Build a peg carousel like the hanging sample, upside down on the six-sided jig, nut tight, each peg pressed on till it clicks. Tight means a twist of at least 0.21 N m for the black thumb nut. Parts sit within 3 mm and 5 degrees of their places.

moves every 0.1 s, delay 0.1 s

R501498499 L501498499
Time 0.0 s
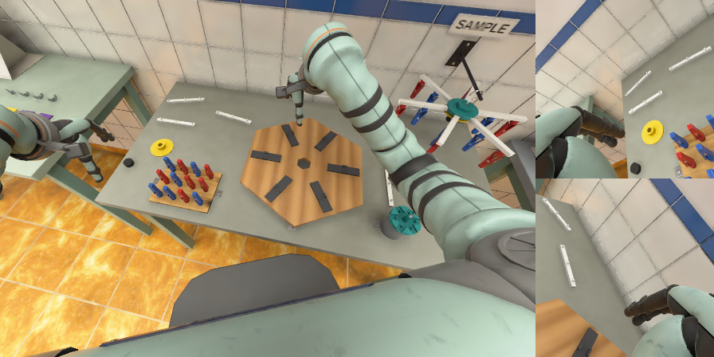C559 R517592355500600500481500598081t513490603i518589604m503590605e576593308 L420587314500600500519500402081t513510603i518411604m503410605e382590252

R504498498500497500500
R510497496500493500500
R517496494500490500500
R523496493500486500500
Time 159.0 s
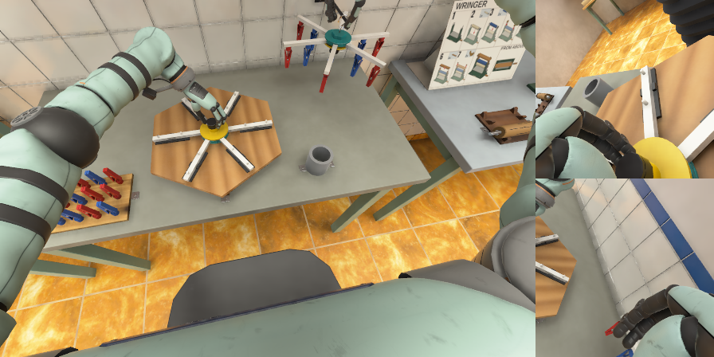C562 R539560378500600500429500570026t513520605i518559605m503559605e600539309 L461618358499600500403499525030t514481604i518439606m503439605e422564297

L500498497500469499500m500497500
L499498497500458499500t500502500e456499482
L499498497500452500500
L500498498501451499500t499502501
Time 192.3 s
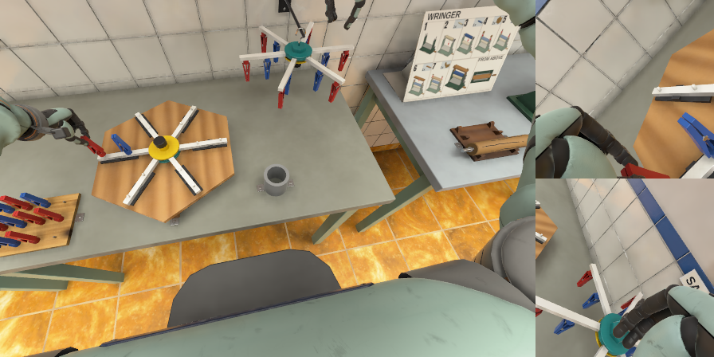C562 R539560378500600500429500570026t513520605i518559605m503559605e601540309 L390606334499600503520503402002t513471604i513452605m505462553e377586242

L501498499
L501501499
L501503499
L500504499
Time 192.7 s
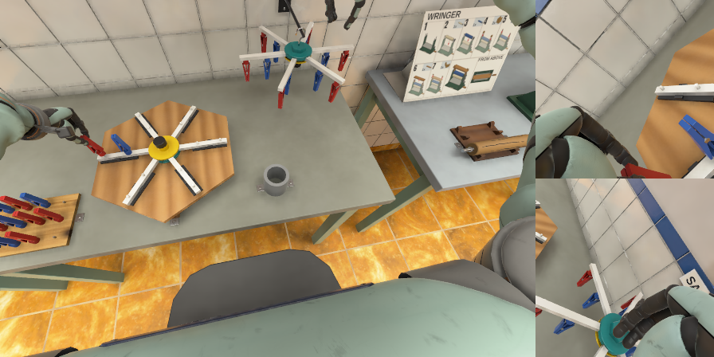C562 R539560378500600500429500570026t513520605i518559605m503559605e601540309 L390606334497600503522503403002t513471604i513452605m505462553e377586242

L500503499
hold
hold
hold
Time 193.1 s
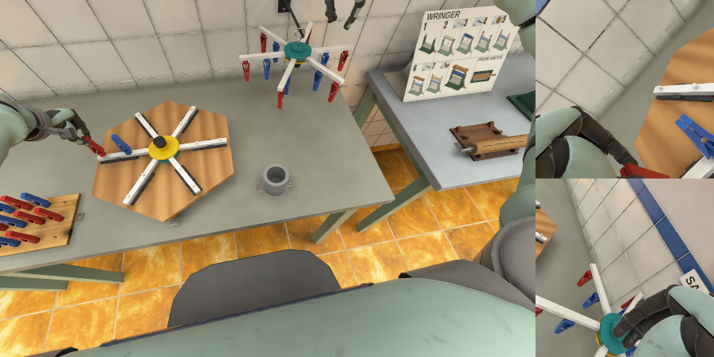C562 R539560378500600500429500570026t513520605i518559605m503559605e600540310 L390607335497600503522504403002t513471604i513452605m505462553e377586243

L499505499
L499507498
L499509498
L498510499499500500500
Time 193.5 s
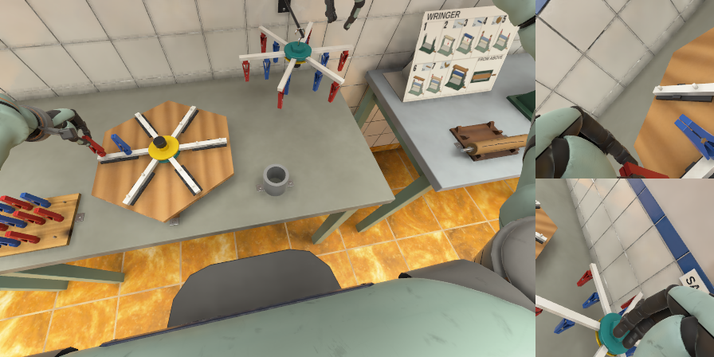C562 R539560378500600500429500570026t513520605i518559605m503559605e600540310 L390607335497600503522504403001t513471604i513452605m505462553e377587242

L497510499
hold
hold
hold
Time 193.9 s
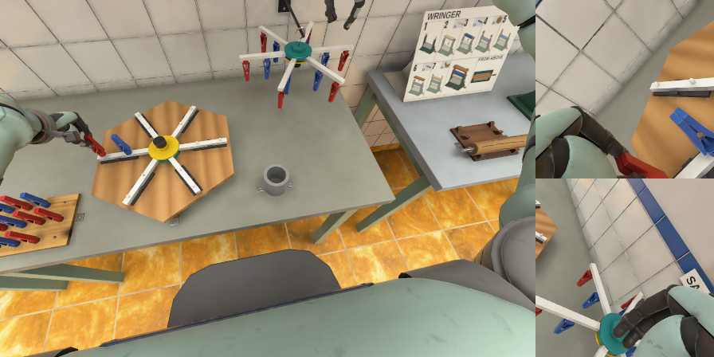C562 R539560378500600500429500570026t513520605i518559605m503559605e601540309 L390609334497600502522503403000t513470604i514453605m505462553e378587242

L500497499
L500493500
hold
L500496499
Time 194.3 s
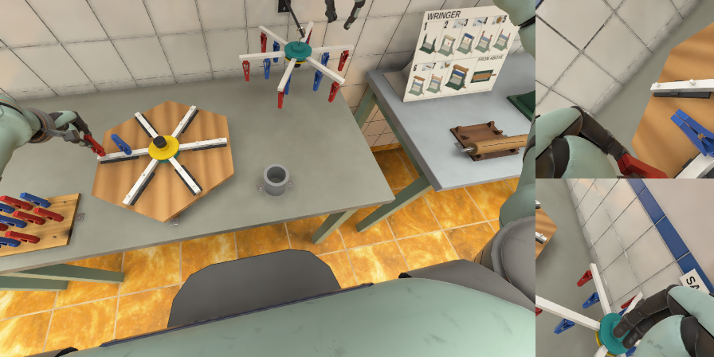C562 R539560378500600500429500570026t513520605i518559605m503559605e601540309 L390608335497600502522503403001t513471604i513453605m505462553e378587242

hold
hold
hold
hold
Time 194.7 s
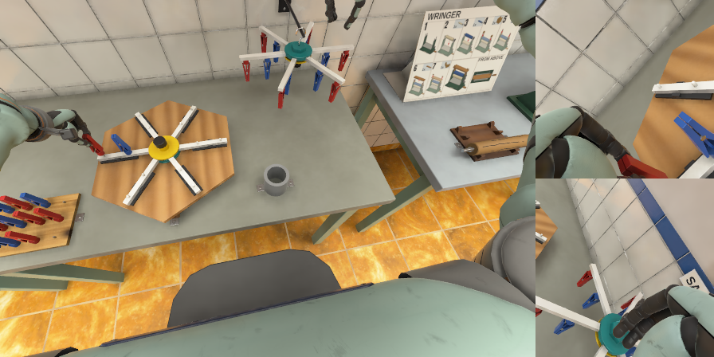C562 R539560378500600500429500570026t513520605i518559605m503559605e601540309 L390608334497600502522503403002t513471604i513452605m505462553e378587242

L498500499501501497500
L496500498503502494500
L496499497503502494500
L497499497502501495500
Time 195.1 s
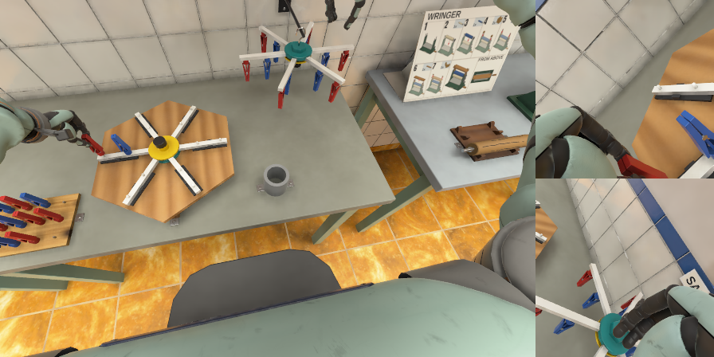C562 R539560378500600500429500570026t513520605i518559605m503559605e601540309 L389608334503600505521504402002t513471604i513452605m505462553e377587239

L499500498
L500502499
L500504499
L500504499
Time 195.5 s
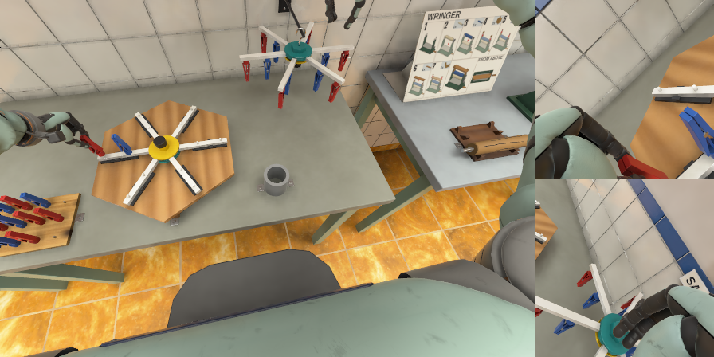C562 R539560378500600500429500570026t513520605i518559605m503559605e601540309 L389609334506600506520505402002t513471604i513452605m505462553e378588239

L500503499
hold
hold
hold
